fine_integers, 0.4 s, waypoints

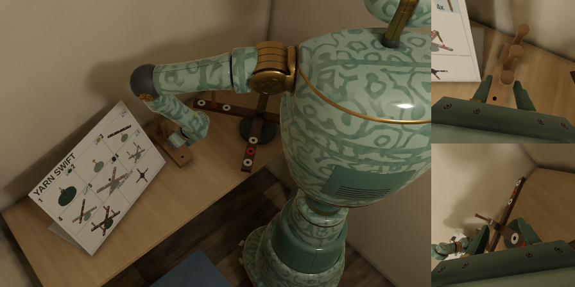R 319 45 166, 57 79 -23, 49 -55 -68, 62. L 194 525 92, 34 43 -83, 79 -61 1, 46. Base. Camera -690 325 1261, 60 4 -80, 7 -100 0
31892,4537,16589,-19136,-1714,-9902,6162,19352,52484,9198,-25046,-12335,-7609,4589,0,0,0

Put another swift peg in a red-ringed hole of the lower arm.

31900,4539,16590,-19132,-1712,-9904,6162,20431,53794,5912,-25048,-12333,-7602,4589,-1,-1,0
